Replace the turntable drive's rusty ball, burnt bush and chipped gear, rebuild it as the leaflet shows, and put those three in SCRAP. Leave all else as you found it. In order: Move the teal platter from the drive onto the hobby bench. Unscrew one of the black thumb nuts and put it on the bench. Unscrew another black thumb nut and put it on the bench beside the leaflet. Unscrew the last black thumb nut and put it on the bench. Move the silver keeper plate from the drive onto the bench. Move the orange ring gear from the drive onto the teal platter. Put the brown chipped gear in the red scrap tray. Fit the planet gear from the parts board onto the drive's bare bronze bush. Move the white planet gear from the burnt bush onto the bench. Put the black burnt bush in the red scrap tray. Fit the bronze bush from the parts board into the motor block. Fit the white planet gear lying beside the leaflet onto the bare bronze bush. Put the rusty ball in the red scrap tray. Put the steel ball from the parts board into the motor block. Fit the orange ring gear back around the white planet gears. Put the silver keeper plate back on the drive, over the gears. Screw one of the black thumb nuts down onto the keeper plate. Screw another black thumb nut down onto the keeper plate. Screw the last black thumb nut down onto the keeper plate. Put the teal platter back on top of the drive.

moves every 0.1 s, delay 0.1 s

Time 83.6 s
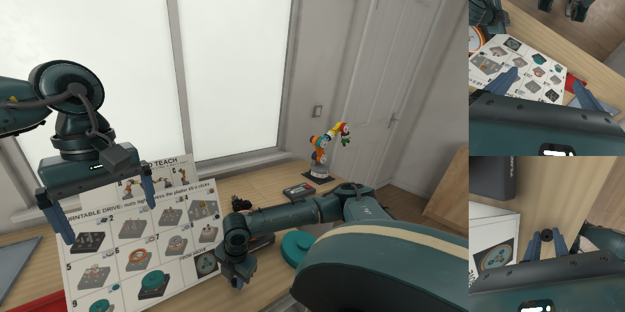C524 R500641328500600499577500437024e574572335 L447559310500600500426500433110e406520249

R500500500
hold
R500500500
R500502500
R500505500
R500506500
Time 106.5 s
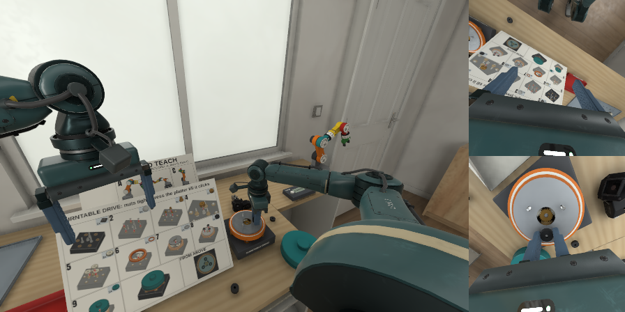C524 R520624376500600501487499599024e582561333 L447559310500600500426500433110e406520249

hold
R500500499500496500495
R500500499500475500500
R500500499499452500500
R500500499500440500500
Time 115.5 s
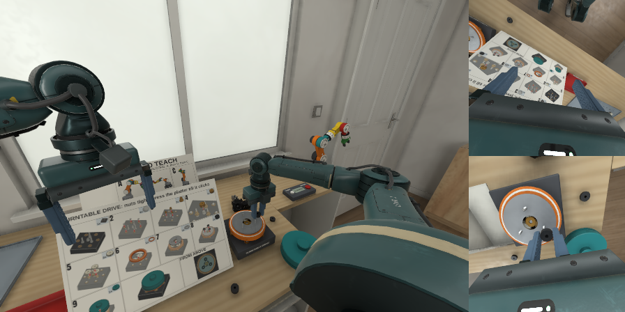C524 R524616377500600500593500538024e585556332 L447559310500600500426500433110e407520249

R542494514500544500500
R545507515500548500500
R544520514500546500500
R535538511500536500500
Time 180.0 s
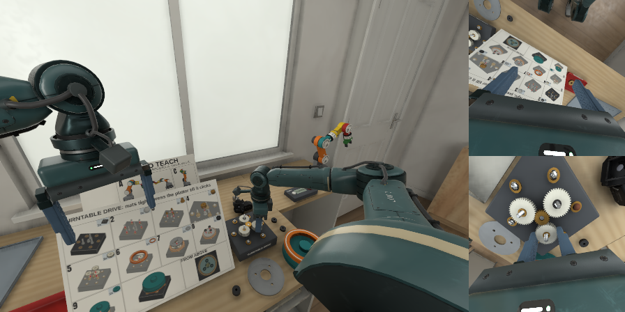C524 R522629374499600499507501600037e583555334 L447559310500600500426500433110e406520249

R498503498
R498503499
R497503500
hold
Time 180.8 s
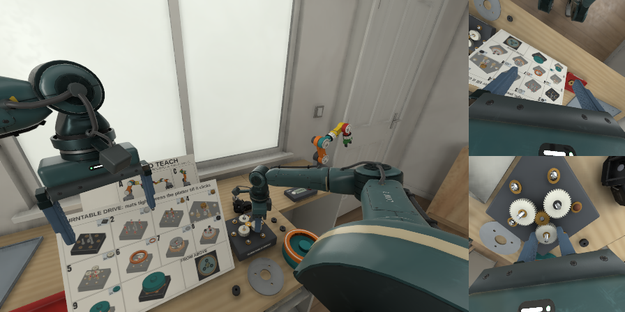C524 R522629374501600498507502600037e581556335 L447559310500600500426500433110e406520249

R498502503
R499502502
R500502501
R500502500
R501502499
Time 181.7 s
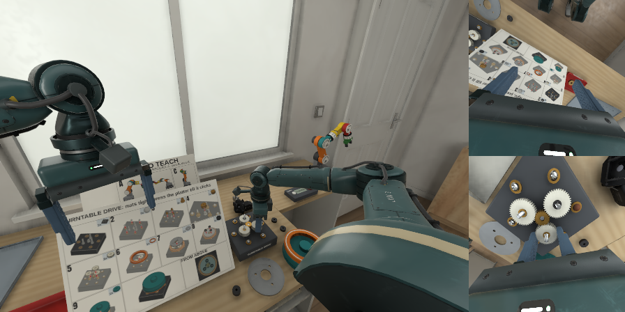C524 R522629374499600499507501600037e583555334 L447559310500600500426500433110e406520249

R501503500
R502503500
hold
R503503499
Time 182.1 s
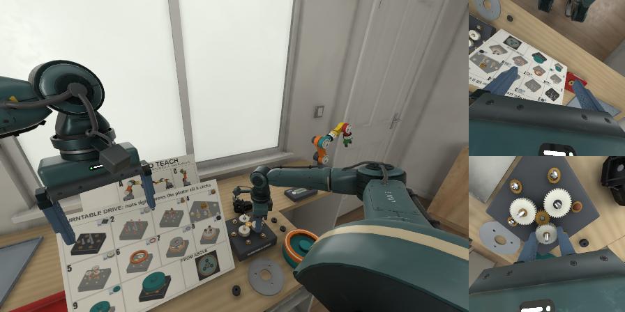C524 R522629374499600499506501600037e583555334 L447559310500600500426500433110e407520249

R504503500
hold
R505503499
R506503498
R507504498
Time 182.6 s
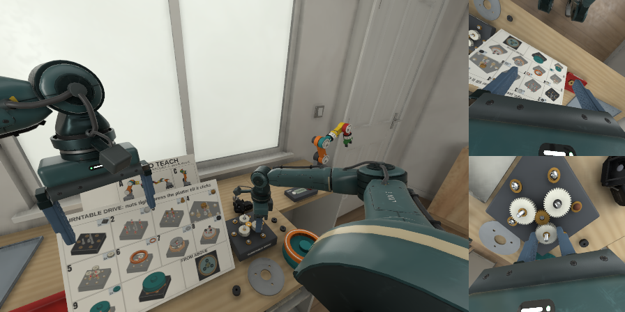C524 R522629374499600499506501600037e583555333 L448559310500600500426500433110e407520249

hold
R506504498
R504504498
R503504499500501499500
R502504499
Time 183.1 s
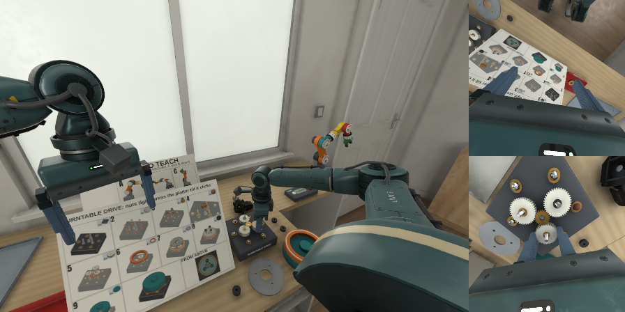C524 R522629374498600500506500600037e583555333 L448559310500600500426500433110e407520249

R501502500
R500501500
hold
R499501501
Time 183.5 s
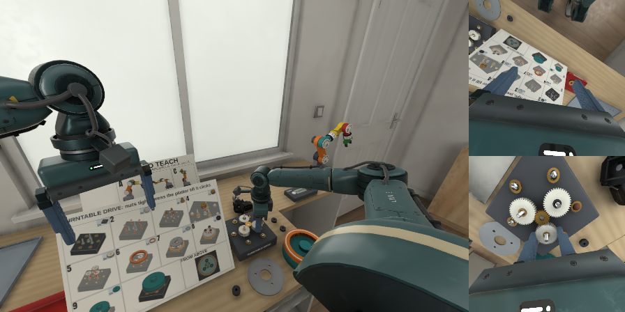C524 R522629374499600500507500600037e583555333 L447559310500600500426500433110e406520249

R499502501
R497502503
R497503503
R499503503
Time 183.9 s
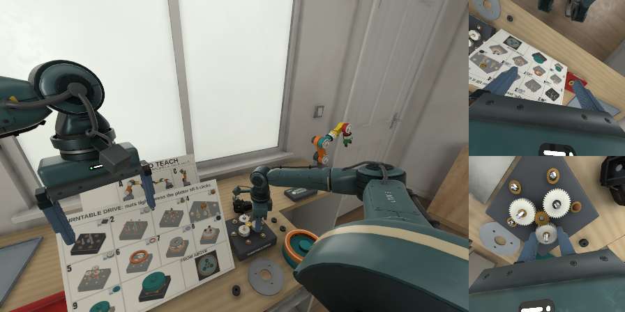C524 R522629375500600499507501600037e582556334 L447559310500600500426500433110e406520249

R499502503
R499502502
R499502501
hold
R500502501500500500500
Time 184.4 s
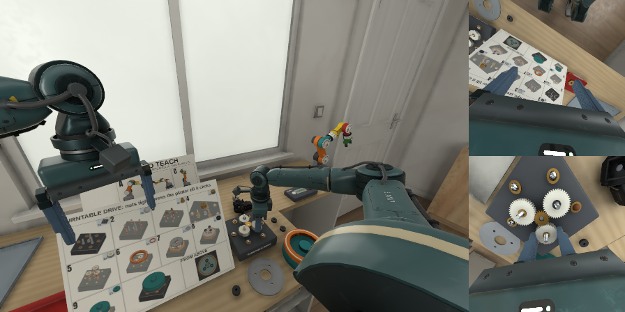C524 R522629374499600499507501600037e582556334 L447559310500600500426500433110e406520249

R500500501
R500499501
hold
R501500501
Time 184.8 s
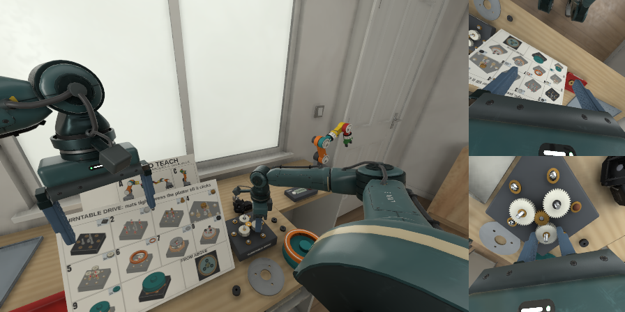C524 R522629374499600499507501600037e582555334 L447559310500600500426500433110e406520249

R501501500
R501503500
R501504500
hold
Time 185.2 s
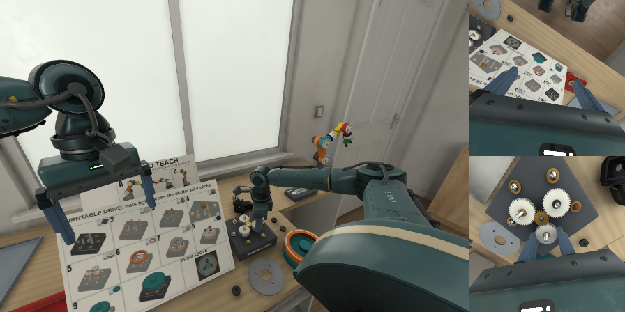C524 R522629374499600499507501600037e583555334 L447559310500600500426500433110e406520249

R501504499
R501504498
R502504497
R501503496
R500503496
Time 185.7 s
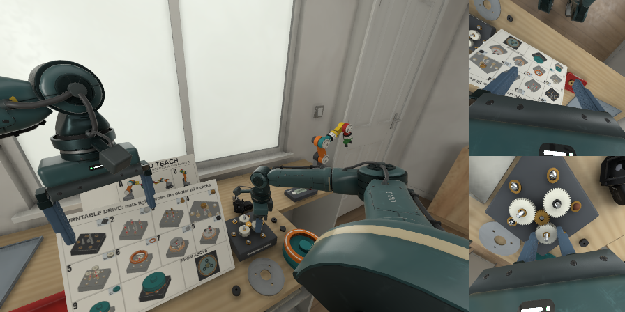C524 R522629374499600500507500600037e583555333 L447559310500600500426500433110e407520249

R500503495
hold
R499504494
R498504493
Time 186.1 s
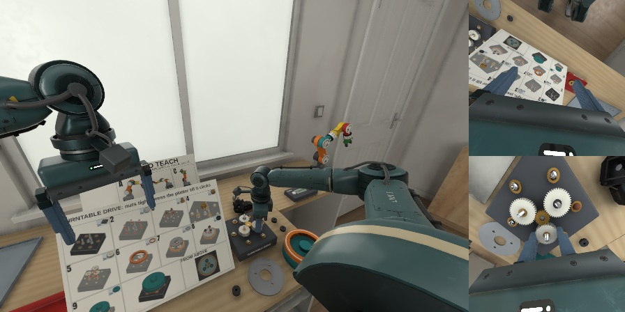C524 R522629374499600501507499600037e583555333 L447559310500600500426500433110e406520249

R497503493
R497504494
R498504495
R499503497
R499503498
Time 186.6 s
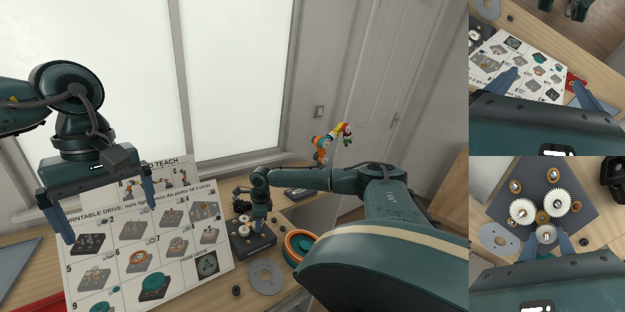C524 R522629374499600501508499600037e583555333 L447559310500600500426500433110e406520249

R500504500
R500503501499501500500
hold
hold
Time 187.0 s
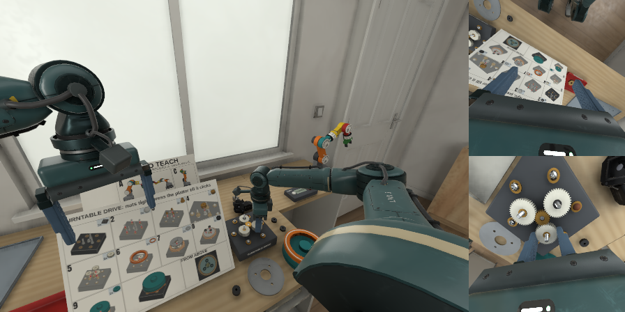C524 R522629374499600499508501600037e582556334 L447559310500600500426500433110e406520249

hold
R501503500
R500503500
R499503500
R498503500
R498503501
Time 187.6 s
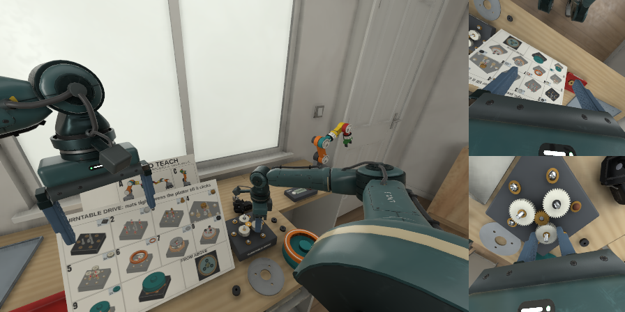C524 R522629374500600499508501600037e582556334 L447559310500600500426500433110e406520249

R497503501
R496503501
R495503502500500501500
R494503503
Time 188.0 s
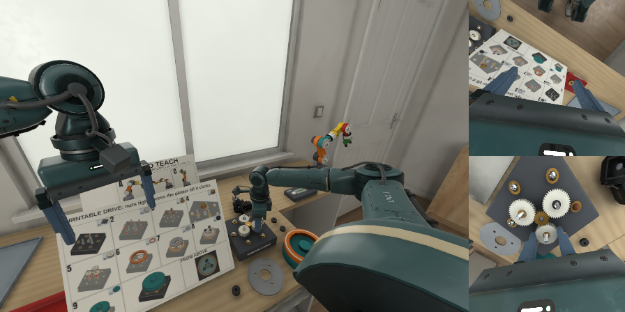C524 R522629374500600499509501600037e582556334 L447559310500600500426500433110e406520249

hold
R495502502
R497502501
R498502500
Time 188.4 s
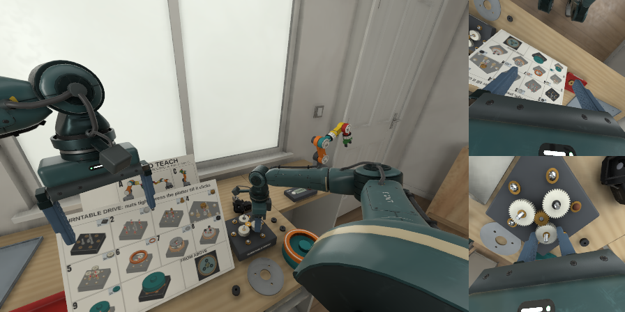C524 R522629374500600499509501600037e582556334 L447559310500600500426500433110e406520249

R500502499
R501502498
R501502498
R501502498
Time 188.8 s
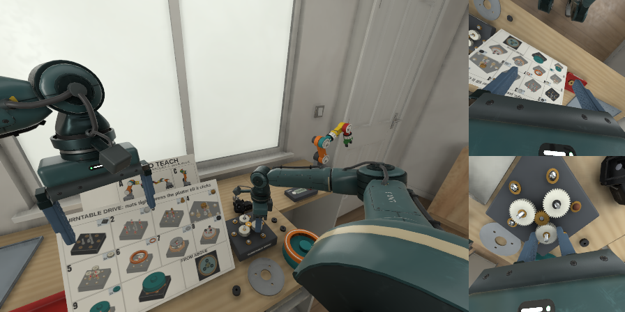C524 R522629374499600500508500600037e583555333 L447559310500600500426500433110e406520249

R501503498
hold
R501503499
hold
R501504500
hold
R501503501
R501503502
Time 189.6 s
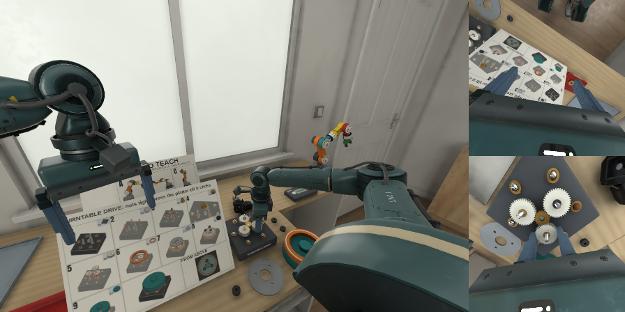C524 R522629374499600500508501600037e583556334 L447559310500600500426500433110e407520249

R502503503
R501503503
R502503504
R502503505
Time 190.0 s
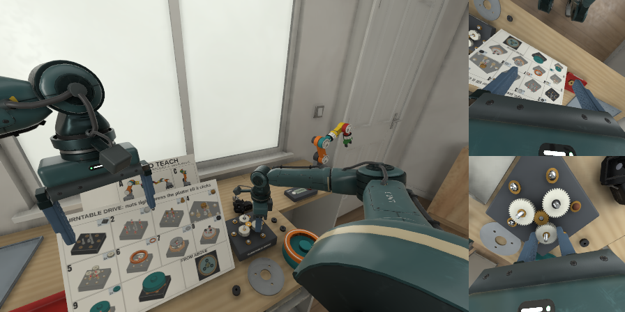C524 R522629375499600499508501600037e582556334 L447559310500600500426500433110e407520249

R503503505
hold
R503503503
R502503501
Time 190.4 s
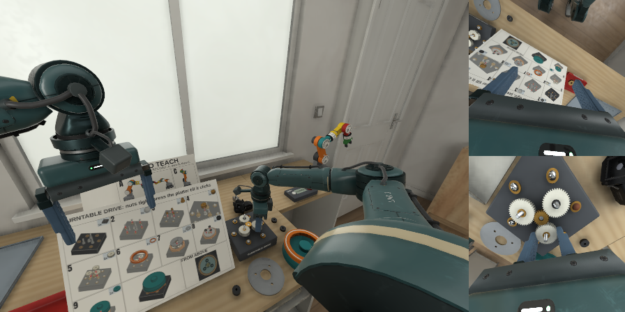C524 R522629375498600498508502600037e583556334 L448559310500600500426500433110e407520249

R501503500
R501503498
hold
R500503497
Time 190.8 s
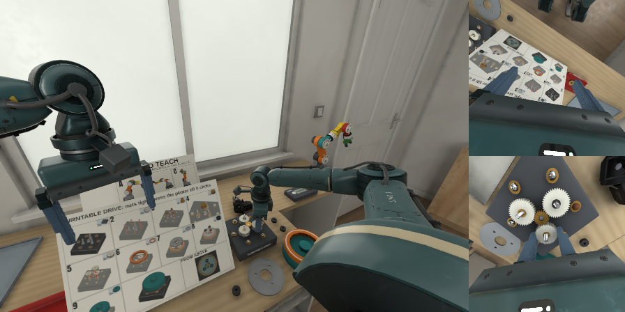C524 R522629374499600500508500600037e583555333 L447559310500600500426500433110e406520249

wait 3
R501504499
hold
R502503498
R503503499
R504504499
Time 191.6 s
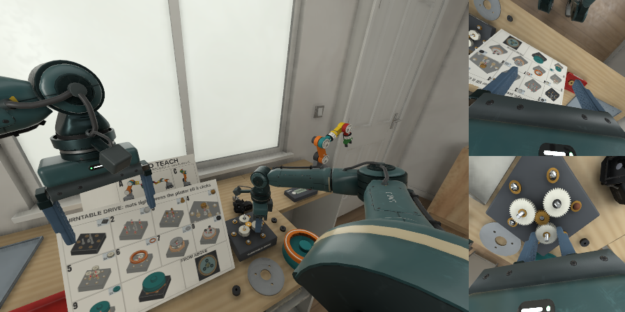C524 R522629374499600500508500600037e583555333 L447559310500600500426500433110e407520249

R505504499
R506503498
R507503498
R508504498
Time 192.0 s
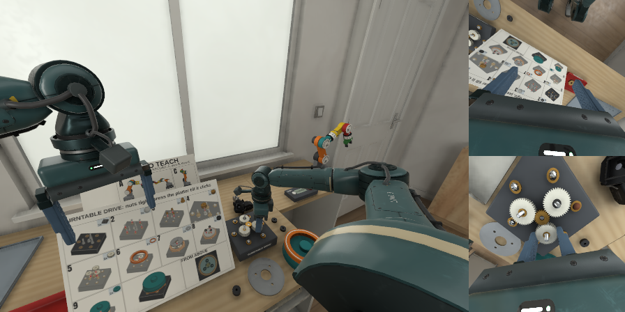C524 R522629374498600500508500600037e584555333 L448559310500600500426500433110e407520249

hold
R506504499
R505504499
R503505499499501498500
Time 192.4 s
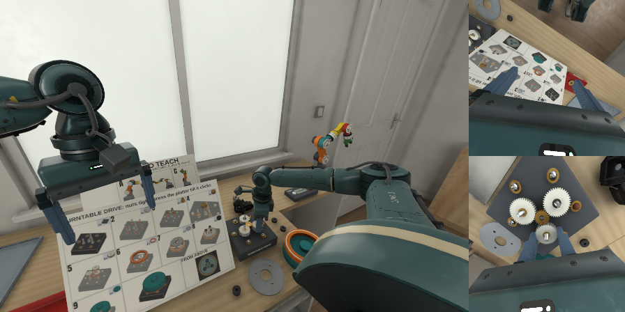C524 R522629374497600500508500600037e584555333 L448559310500600500426500433110e407520249

R502505500
R501504500
R500504500
R499504500
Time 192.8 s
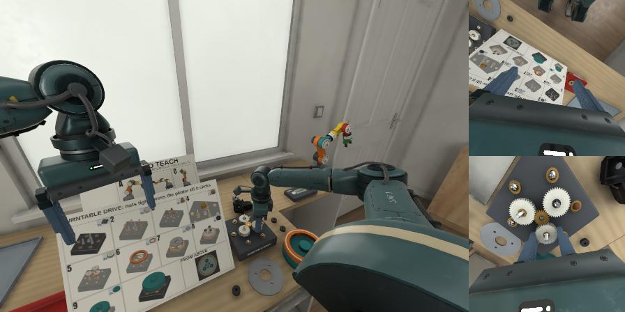C524 R522629374498600499509501600037e583556334 L447559310500600500426500433110e407520249

R499503500
hold
hold
R500503499
R500503498
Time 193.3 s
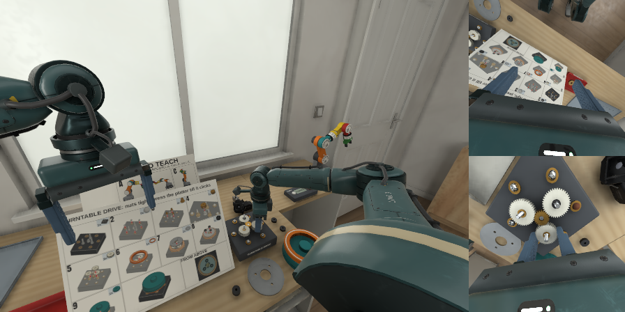C524 R522629374499600499509501600037e583556334 L447559310500600500426500433110e406520249

hold
hold
R500500500500500500500
hold
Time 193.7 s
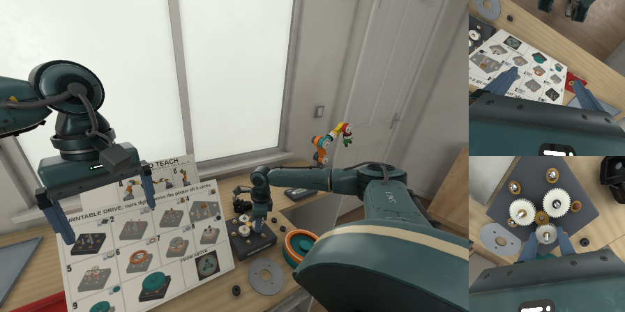C524 R522629374499600500509500600037e583556333 L447559310500600500426500433110e406520249

hold
hold
R500500500500500500510
R500500500500500500509
hold
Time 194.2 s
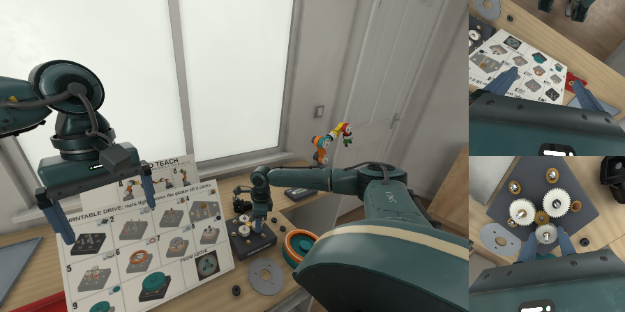C524 R522629374499600500509500600043e583556333 L447559310500600500426500433110e406520249

hold
R500499500
R500496499
R500490498499500500500
R500480499
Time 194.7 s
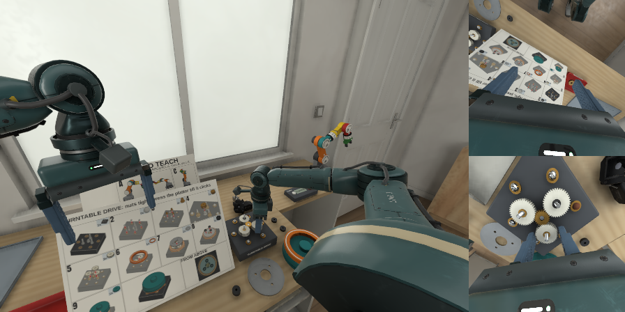C524 R522628374499600500509500600046e583555333 L447559310500600500426500433110e406520249

R499471500500497500504
R497464502500489500500
R494464504500478500500
R491471506500464500500
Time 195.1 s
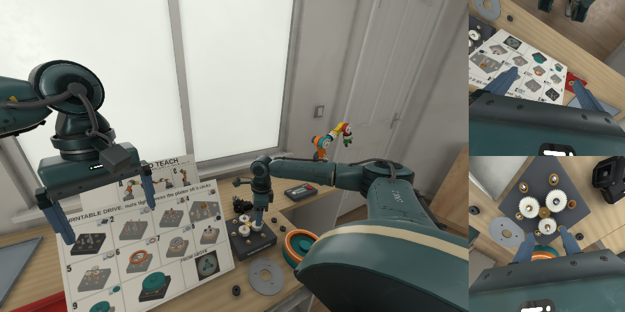C524 R521616374499600499499501600050e584553333 L447559310500600500426500433110e406520249

R489481507500453500500
R488490508500448500500
R487497508500447500500
R487501508501448500500
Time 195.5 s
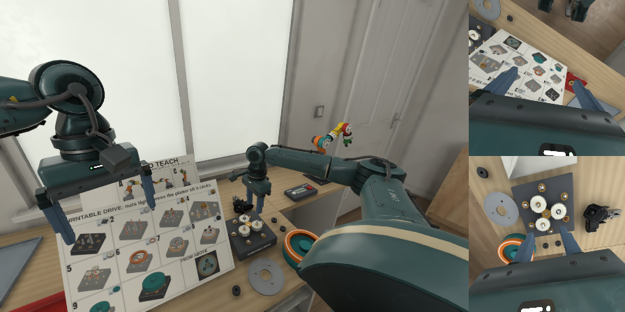C524 R517608377499600499437500578050e579554336 L447559310500600500426500433110e406520249

R487505508501448500500e486501508
R488511507500448500500
R489517507500453500500
R493526505500466500500
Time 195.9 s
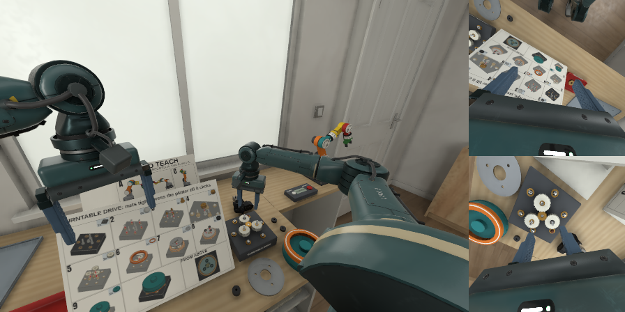C524 R511611380500600499401500515050e573556339 L447559310500600500426500433110e406520249

R496526503500480500500
R499517501500491500500
hold
hold
